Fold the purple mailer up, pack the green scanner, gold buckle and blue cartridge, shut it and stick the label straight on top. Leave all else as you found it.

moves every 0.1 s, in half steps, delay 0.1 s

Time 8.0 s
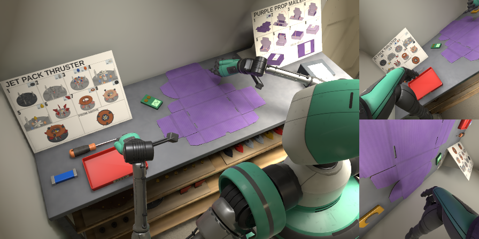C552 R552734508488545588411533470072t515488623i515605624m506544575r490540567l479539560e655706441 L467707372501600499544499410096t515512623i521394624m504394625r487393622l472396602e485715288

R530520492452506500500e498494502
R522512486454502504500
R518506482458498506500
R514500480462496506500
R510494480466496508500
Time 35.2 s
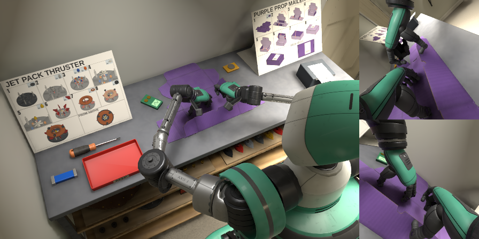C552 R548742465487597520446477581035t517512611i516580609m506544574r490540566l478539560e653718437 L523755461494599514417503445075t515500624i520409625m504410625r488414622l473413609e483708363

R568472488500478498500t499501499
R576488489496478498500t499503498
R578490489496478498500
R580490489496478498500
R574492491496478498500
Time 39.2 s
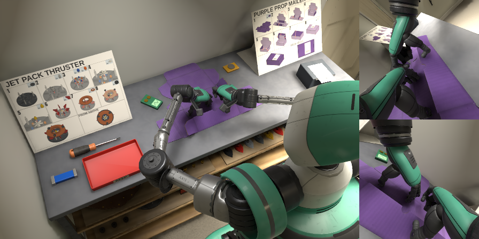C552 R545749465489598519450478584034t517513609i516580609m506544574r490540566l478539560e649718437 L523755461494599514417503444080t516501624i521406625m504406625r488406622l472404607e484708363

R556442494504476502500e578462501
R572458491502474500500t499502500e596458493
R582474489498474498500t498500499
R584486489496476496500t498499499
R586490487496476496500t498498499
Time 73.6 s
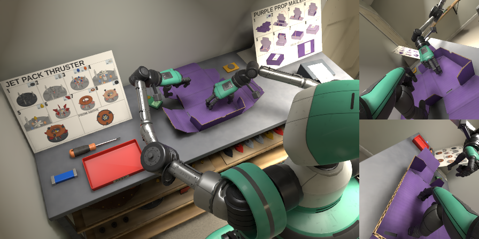C552 R546754467494599514405498470078t513501624i523593625m506593625r490541565l479539558e649708441 L500731464523595521414531459033t515486609i515420610m506456575r490460566l479461559e486703368

Lt503512513i502484514m498486534
Lt499520513i504479511m499463546
Lt499520507i507484505m501443535
Li506493501m502454515
Lt499506499i504498500m502473502
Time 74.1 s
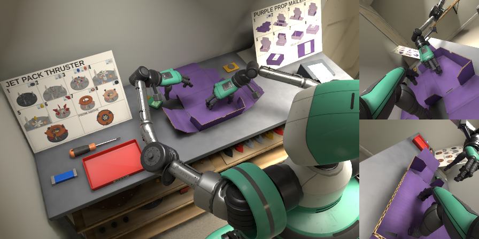C552 R546754467494599514405498470078t513501624i523593625m506593625r490541565l479539558e649708441 L500731464523595521414530459096t516510624i522394624m506403626r490460566l479461559e486703368

hold
hold
Lt500490501i500505501m500506499
Lt500489501i500511501m500512499
Lt500488501i500512501m500512500
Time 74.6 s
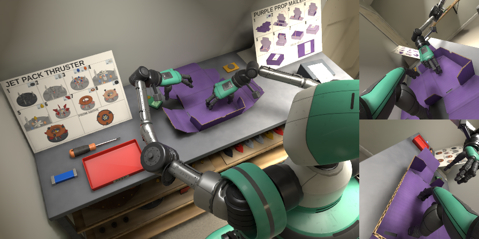C552 R546754467494599514405498470078t513500624i523593625m506593625r490541565l479539558e649708441 L500731464523595521414530459088t515504624i524401626m507401625r490460566l479461559e486703368

Lt500488500i500511500m500512500
Lt500487500i500511500m500513500
Lt500495500i500510500m500511500
Lt500495500i500504500m500505500
Lt500499500i500499500m499500500
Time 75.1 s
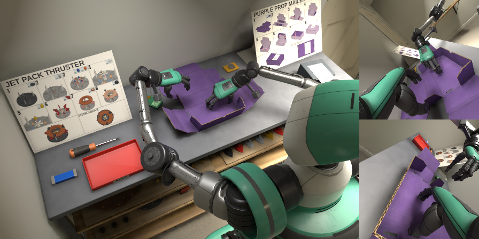C552 R546754467494599514405498470078t513500624i523593625m506593625r490541565l479539558e649708441 L500731464523595521414530459058t515490624i524417626m507418625r490460566l479461559e486703368

Lt500492500i500502500m500503500r500500499
Lt500499500i500502500m500501500r500500501
Lt500495500i500503500m500503500r499500500
Lt500502500m500499500r500500501
Lt500496500i500505500m500505500
Lt500491500i500510500m500511500
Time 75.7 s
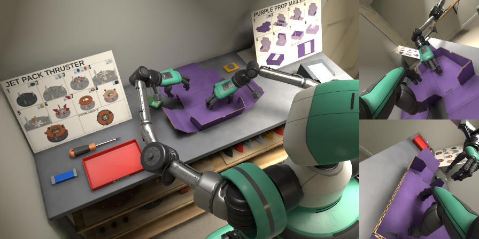C552 R546754467494599514405498470078t513500624i523593625m506593625r490541565l479539558e649708441 L500731464523595521414530459050t515485625i524420626m506420625r490460566l479461559e486703368

Lt500489500i500512500m500512500
Lm500507500
Lt500493499i500505499m500503499r500500499
Lt500499500i500503500m500502500
Lt500500499m500501500
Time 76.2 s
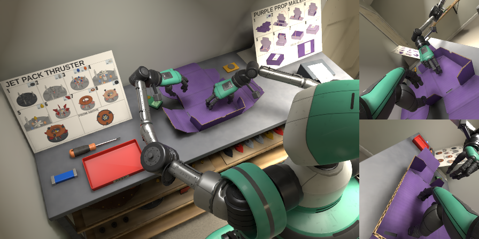C552 R546754467494599514405498470078t513500624i523593625m506593625r490541565l479539558e649708441 L500731464523595521414530459025t515473624i524433625m506432625r490460566l479461559e486703368

Lt501490498i499506499m500505499r500500499l500500499
Lt500499500i500501500m500502500r500500501l500501500
Lt500495499i500504499m500503499r500499500l500501500
L498512504500500498500t501490497i500507498m500506498r500500497l500500498
L496528506502502496500t500502501i501500500m500499501r499500500l500499500
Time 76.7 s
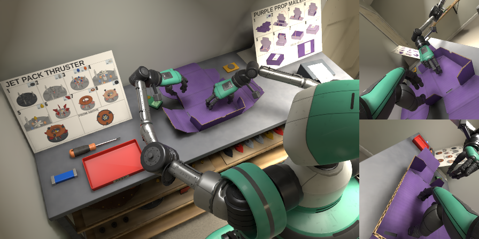C552 R546754467494599514405498470078t513501624i523593625m506593625r490541565l479539558e649708441 L500732464524595522414531459012t516466622i523439624m506438624r490460565l479461559e486704368

L494538506502502496500t500495499i500502500m500502500r500500499l500499500
L496540508502502496500t499506502i500496501m500498501r500500502l500500502
L496540506t499502501i500499501
L498540504500502498500t500494499i499503499m500503499r500500499l501500499
L498536504t500500501i500499500m500499500r500500501l501500500
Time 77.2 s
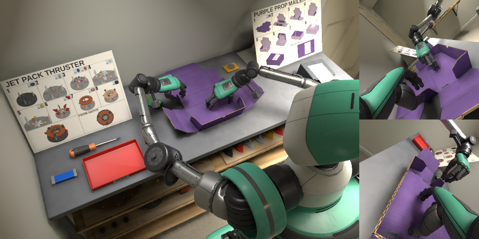C552 R546754467494599514405498470078t513501624i523593625m506593625r490541565l479539558e649708441 L499742465527594522414534461013t515466624i523439625m506438624r490460566l479461559e489707370

L498526504t501491498i499504499m500504499r500500499l500500499
L500516502t500504501i501499501m500500501r500500501l500500501
L500508502t500497499i500501500m500501500r500499500l501500500
Lt499505501i501499500m500499501r500500501l500500501
Lt500501501i500501500m500501501
Lt500499501i500503501m500503501
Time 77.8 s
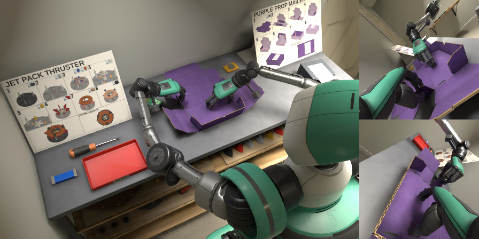C552 R546754467494599514405498470078t513500624i523593625m506593625r490541565l479539558e649708441 L499745465527594522414534461010t515465624i524440625m506439625r490460566l479461560e490708370

Lm500505500
Lt500496500i500505500m500505500
Lt500496500i500506500m500505500
Lt500496500i500506500m500505500
Lt500496499i499503499m500502499
